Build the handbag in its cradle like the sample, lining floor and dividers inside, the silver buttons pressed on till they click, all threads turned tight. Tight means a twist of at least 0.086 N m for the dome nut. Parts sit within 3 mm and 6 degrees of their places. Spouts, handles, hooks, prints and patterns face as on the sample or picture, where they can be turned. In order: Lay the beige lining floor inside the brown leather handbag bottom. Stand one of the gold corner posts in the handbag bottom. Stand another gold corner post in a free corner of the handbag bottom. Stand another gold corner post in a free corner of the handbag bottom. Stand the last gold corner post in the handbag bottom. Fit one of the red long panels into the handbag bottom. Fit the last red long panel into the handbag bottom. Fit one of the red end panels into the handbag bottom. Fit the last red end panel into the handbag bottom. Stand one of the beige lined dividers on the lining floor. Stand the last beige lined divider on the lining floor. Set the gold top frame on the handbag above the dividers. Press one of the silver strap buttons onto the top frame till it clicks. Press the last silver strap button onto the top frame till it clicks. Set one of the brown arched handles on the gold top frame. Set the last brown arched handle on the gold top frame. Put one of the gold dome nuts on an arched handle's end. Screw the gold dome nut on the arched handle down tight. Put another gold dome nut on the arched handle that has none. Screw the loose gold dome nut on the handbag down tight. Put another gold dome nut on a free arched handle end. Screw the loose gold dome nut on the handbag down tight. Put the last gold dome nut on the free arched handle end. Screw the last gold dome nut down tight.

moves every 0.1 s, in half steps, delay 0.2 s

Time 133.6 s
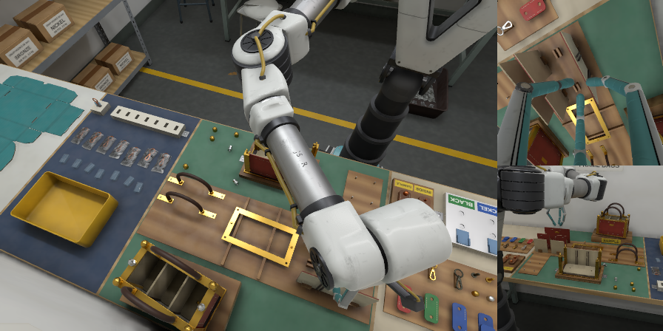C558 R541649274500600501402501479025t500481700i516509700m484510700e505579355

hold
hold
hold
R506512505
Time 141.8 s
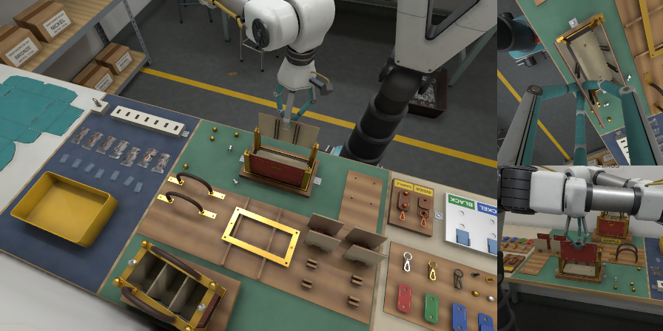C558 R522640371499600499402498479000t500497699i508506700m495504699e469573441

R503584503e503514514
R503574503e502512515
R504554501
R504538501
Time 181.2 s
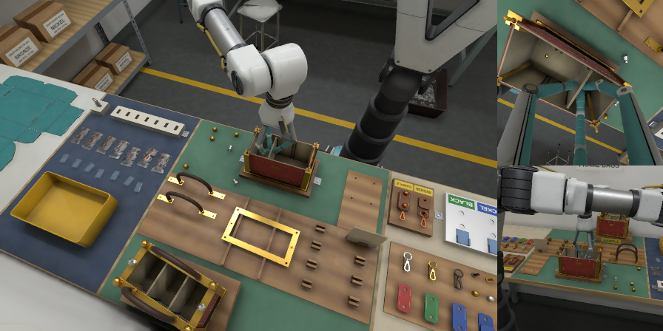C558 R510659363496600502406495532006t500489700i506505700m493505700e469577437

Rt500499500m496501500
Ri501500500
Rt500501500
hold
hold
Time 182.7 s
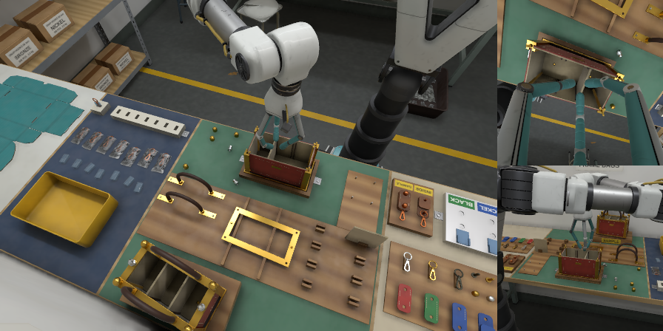C558 R514647359496600501415496553021t500483699i515509699m485508699e468574432

R571494432497550500500
R572498430497550500500
R573498429497548500500
R573500429499548499500
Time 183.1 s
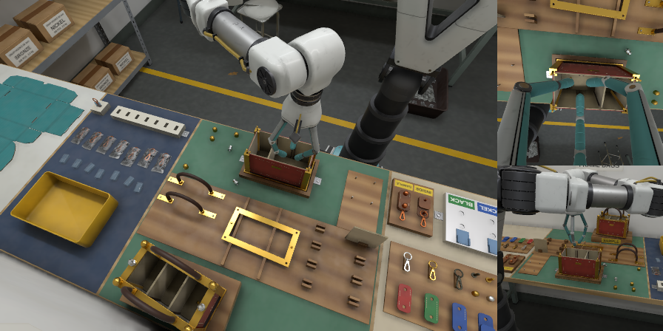C558 R525645348497600501435497576025t500481699i516509699m484509699e470577411

R572498430499548499500
R572500430497548500500
R572500430497548500500
R573500429497548500500
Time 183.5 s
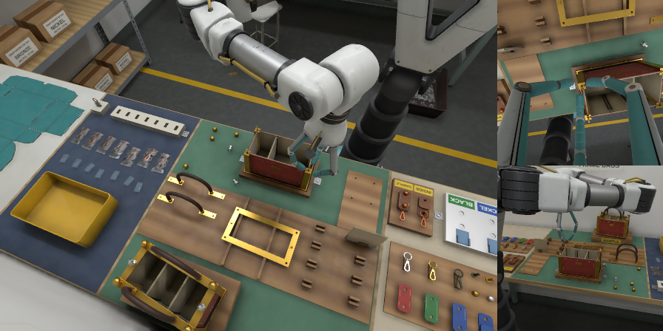C558 R535645337498600502454498589025t500481699i516509699m484509699e474579399

R573502429499550499500e545508419
R572504430499550499500
R571508432499548499500
R572512433497548500500
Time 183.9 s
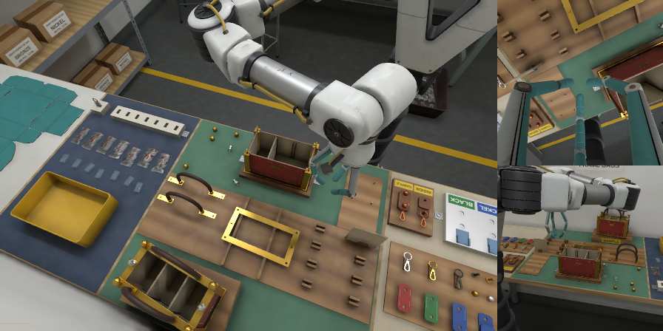C558 R546645326498600501480498598025t500481699i516509699m484509699e482582384

R571516432497548500500
R569518433497548500500
R565518438499546499500
R560518444499540499500
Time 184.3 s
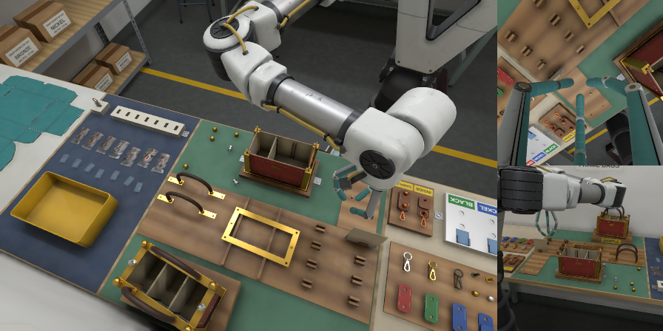C558 R558648313499600501510499599025t500481699i516509699m484509699e493584368

R548516457499532499500
R535512467497524500500
hold
R511502491
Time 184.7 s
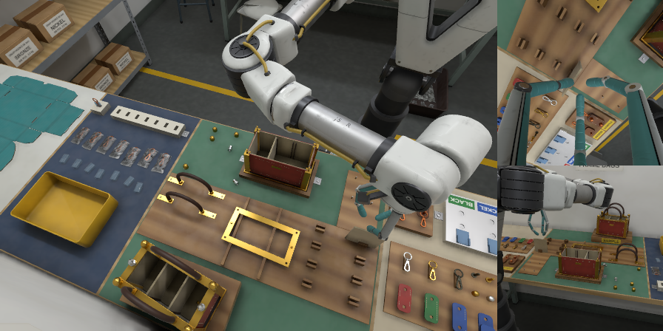C558 R567651304500600501531499595025t500481699i516509699m484509699e501586361

hold
hold
hold
R503512503
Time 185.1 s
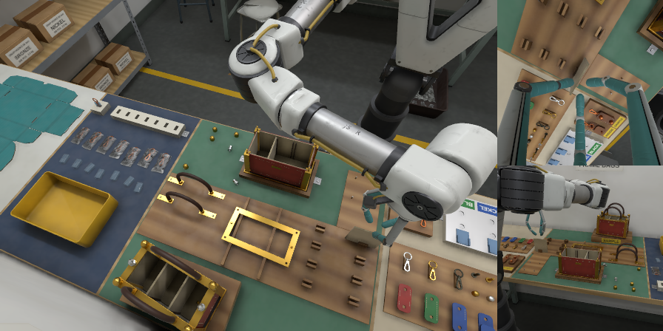C558 R568651303500600500535500594025t500481699i516509699m484509699e502586360

R503526503500498500500
R503546503
R503558500
R503558500
R503546500
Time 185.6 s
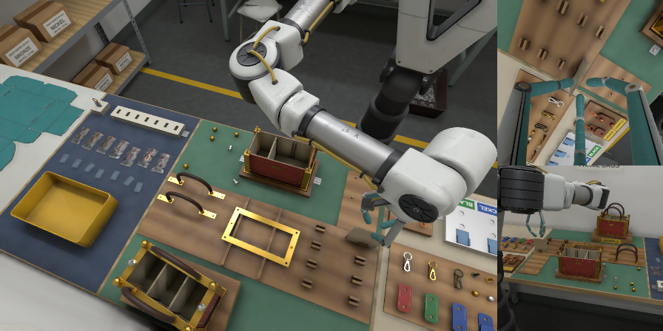C558 R568656303500600500535500594025t500481699i516509699m484509699e502589361

R503530503
R501514501
hold
Rt500503500i498499500m502499500
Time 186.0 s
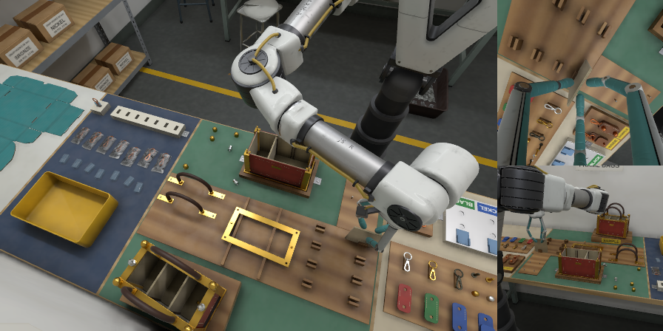C558 R569663303500600500535500594025t500481699i516509699m484509699e502592362

Rt500505500i496498500m504498500
Rt500505500i496498500m504498500
Rt500505500i496498500m504497500
Rt500505500i496498500m504497500
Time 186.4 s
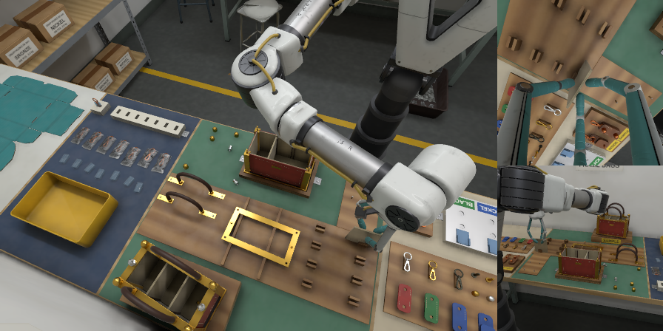C558 R568664303500600500535500594020t500484699i514508699m486508699e502592362

Rt500505500i496498500m504498500
Rt500505500i496498500m504498500
Rt500500499i496497500m501500500
Rt500499500i496497500
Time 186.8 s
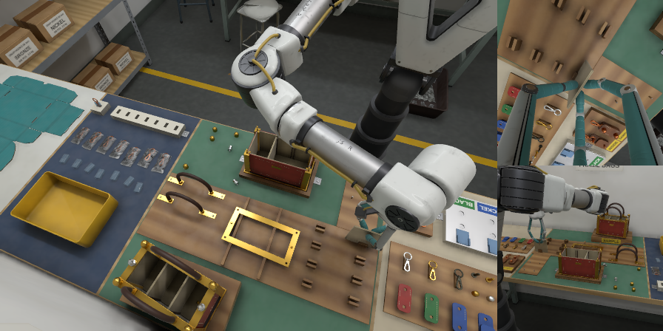C558 R568664303500600500535500594009t500490700i509506699m491505700e502592362

Ri495496500
Ri499498500m501499500
Rt500505498i495496497m506496498
Rt500510496i490494494m511493495
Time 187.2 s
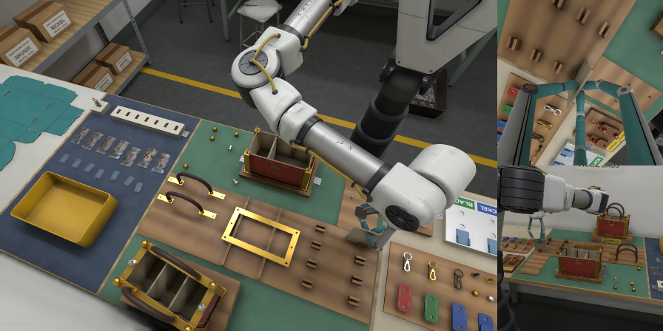C558 R568664303500600500535500594006t500489700i506504700m492505700e502592362

Rt500512495i487492493m513492494
hold
hold
Rt500510497
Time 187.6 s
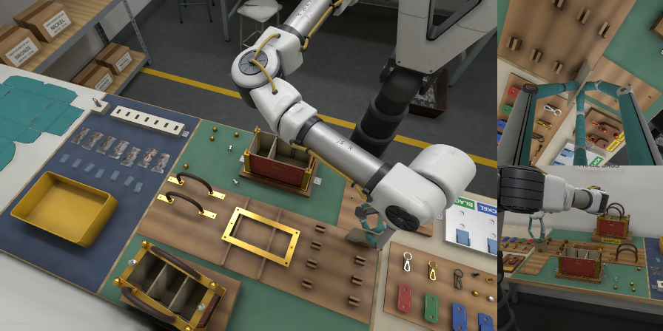C558 R568664303500600500535500594001t500491699i504504699m495504699e502592362

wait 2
R504478501
R503458503500498500500
R496436510500488500500
R484424521500476500500
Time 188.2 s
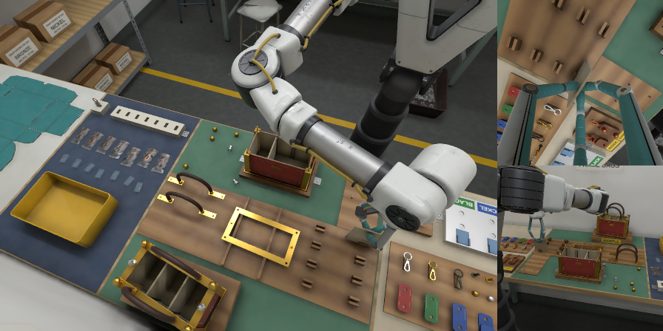C558 R568663303500600500535500594001t500491699i504504699m495504699e502592362

R476418532501464499500
R469414540499456499500
R467416545500452497500
R464418548499448499500
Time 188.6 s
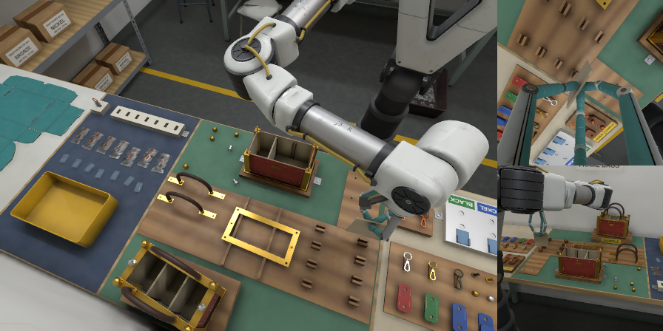C558 R566651306500600500522500598001t500491699i504504699m495504699e499587363

R460426553500448500500
R459430554500448500500
R454440559500448500500
R452446562500448500500
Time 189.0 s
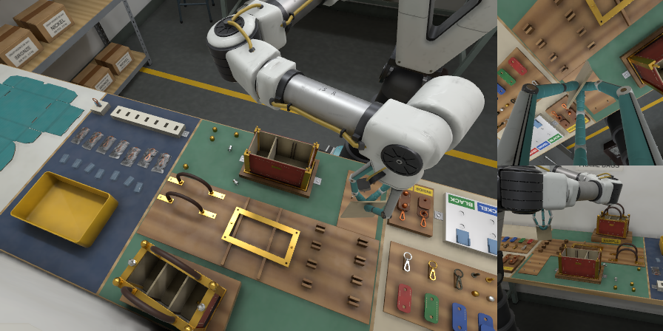C558 R560639313501600499494501600001t500491699i504504699m495504699e492580369

R448456566500448500500
R446464570500448500500
R442470572500448500500
R441476576500448500500
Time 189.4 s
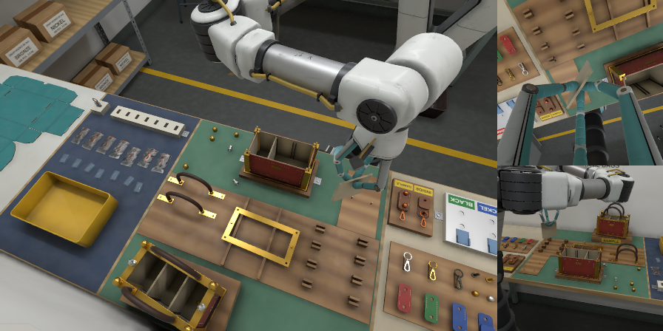C558 R551631323502600499466502594001t500491699i504504699m495504699e484575378

R438484576500448500500
R440492578499448499500
R441500576499448499500
R442506575499448499500
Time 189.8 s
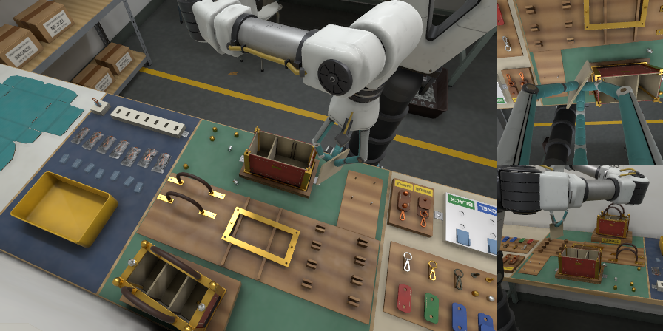C558 R540627337503600499438503578001t500491699i504504699m495504699e475573396

R442514575500448500500
R442520572500448500500
R446528567500450500500
R453530560500456500500
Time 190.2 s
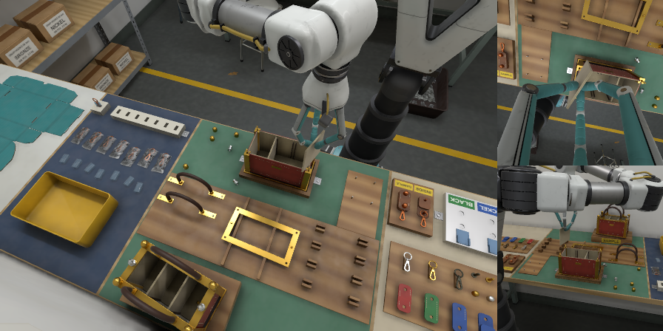C558 R532629347504600498420504560001t500491699i504504699m495504699e471574409

R464528548500464500500
R475520537500474500500
R487512520499484501500
hold
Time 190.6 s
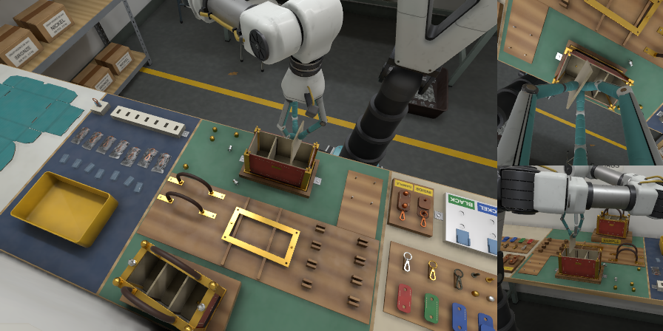C558 R523634357504600499408504538001t500491699i504504699m495504699e468574428

hold
hold
R503498500500500500500
hold
hold
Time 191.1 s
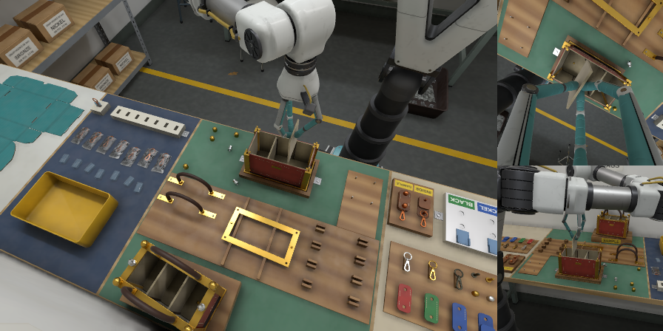C558 R522635358504600499406504535001t500491699i504504699m495504699e468574430

R504500501501500501500
R507502498505498507500
R508504497506498508500
R508506497506498508500
R507508498506498505500
R504510501
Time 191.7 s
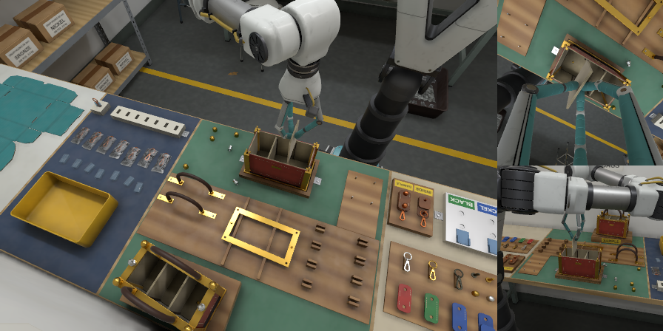C558 R523636358501600501406501534001t500491699i504504699m495504699e468575427

R503512500
R503514500
R503514500
R504514501
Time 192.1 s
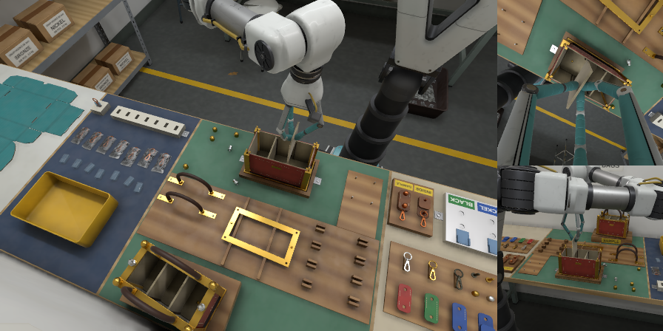C558 R523638358499600503406498533001t500491699i504504699m495504699e469576424

R501510501
hold
hold
hold
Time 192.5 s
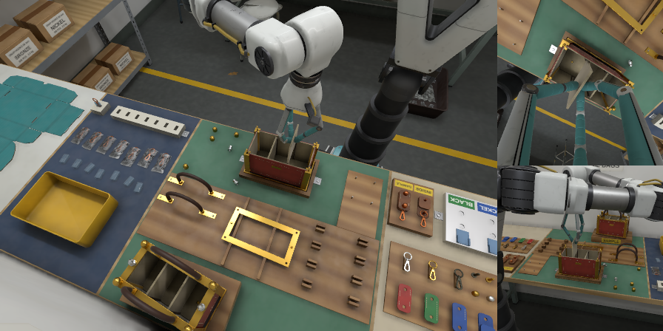C558 R523640358499600503406498533001t500491699i504504699m495504699e469577424

R504498501
hold
R504500501
R503514500
R503534500i489491495
R503560500
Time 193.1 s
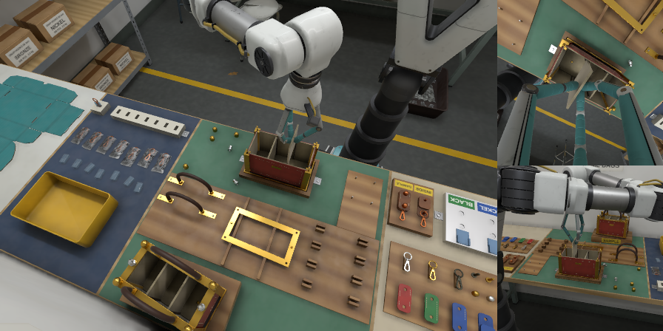C558 R523640358499600503406498533001t500491699i504504699m495504699e469577424

R503578500
R501578501499500501500e501520520
R501570501
R501552501
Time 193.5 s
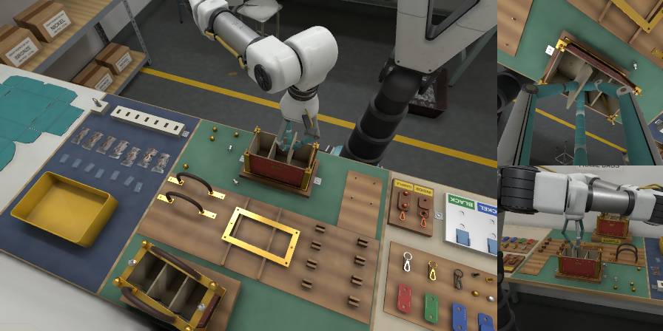C558 R523652358499600503406498533001t500491699i504503699m495504699e469581425

R503538503
hold
Rt500508497i491493496m509494496
R503502500t500503499i497498499m503498499
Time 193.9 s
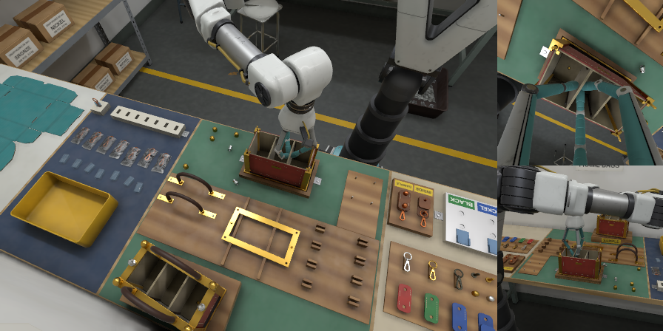C558 R523659358499600503406498533001t500491699i504503699m495504699e470582426

Rt500499500i501500500m499500500
Rt500499500i501501500m499501500
Rt500498500i502501500m499501500
Rt500498500i502501500m498501500
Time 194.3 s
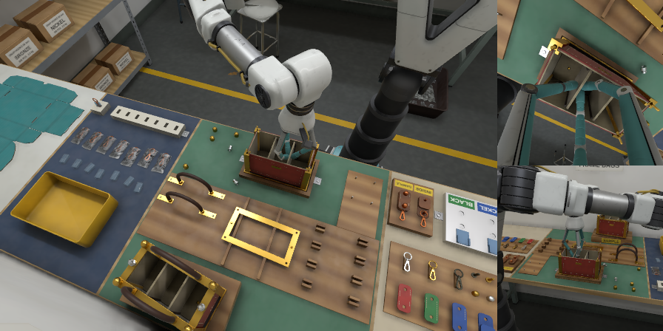C558 R523660358499600503406498533005t500489699i505504699m494504699e470583426

Rt500497500i503501500m497501500
Rt500498500i505502500m496502500
hold
Ri503501500m497501500
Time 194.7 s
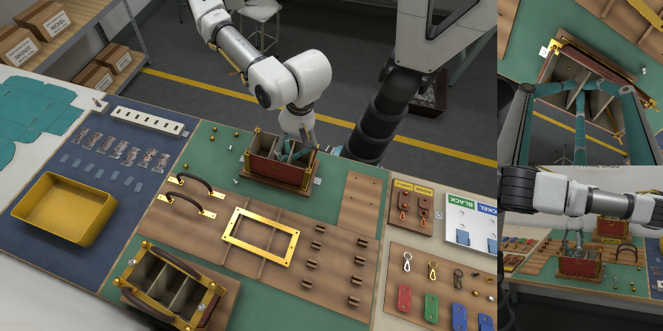C558 R523660358499600503406498533010t500486699i508506699m491506699e470583426

hold
Ri501500500
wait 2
R503480500
R501462499500504500500
R498444485500518500500
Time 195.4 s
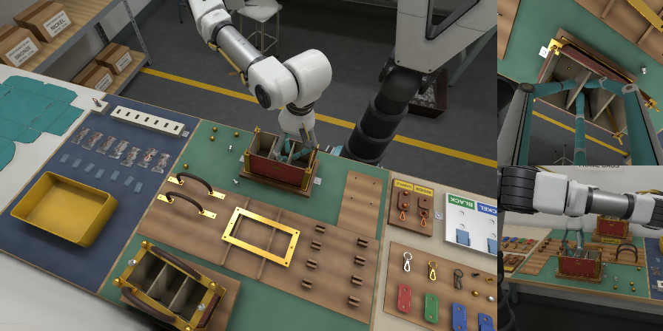C558 R523660358499600503406498533016t500486699i512507699m488507699e470583426

R492438471500536500500
R486438450499554501500
R482444437499566501500t500496500i503502500m497502500
R478458429499572501500t500491500i508505500m492505500
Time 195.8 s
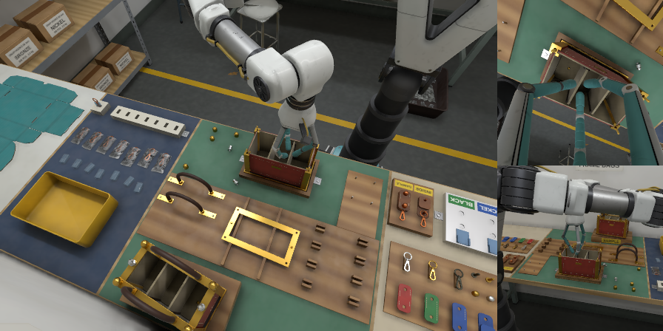C558 R522652355499600502410498544016t500486699i512507699m488507699e469581423

R476472426499574501500t500486500i512507500m488507500
R475496423499574501500t500485500i514508500m486508500
R474514422497574503500t500484500i515508500m486508500
R474536419497574503500t500484500i515509500m485508500e511516456
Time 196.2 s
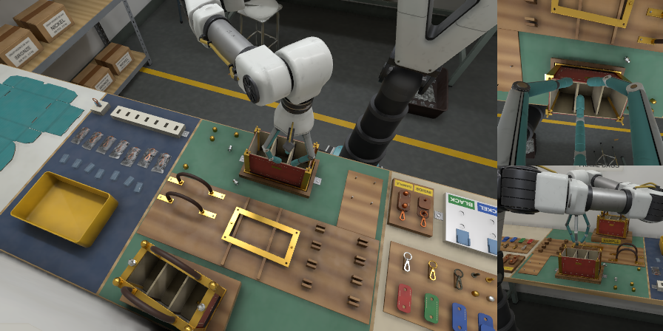C558 R518645344500600502434498575040t500473699i522513699m477513699e470580415

R472550418497576503500t500484500i515509500m485508500
R474562419497576500500t500484500i515509500m485509500
R474566419497574500500t500484500i515508500m485509500
R474572425497574500500t500484500i514508500m485509500
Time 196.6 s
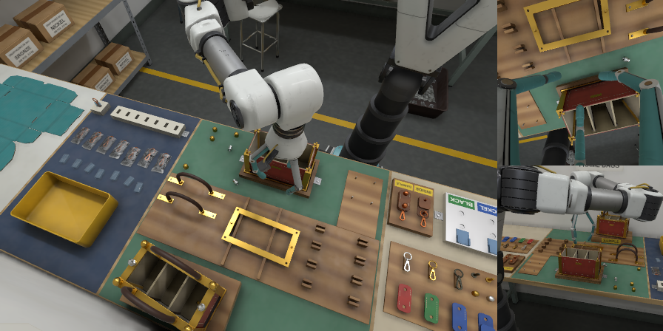C558 R514650333500600502464498593079t500454699i540523699m460522699e472583409

R476574426497574503500t500484500i514508500m486508500
R479570434497570503500t500487500i512507500m488507500
R482566443499562501500t500492500m493504500
R487552455497548500500
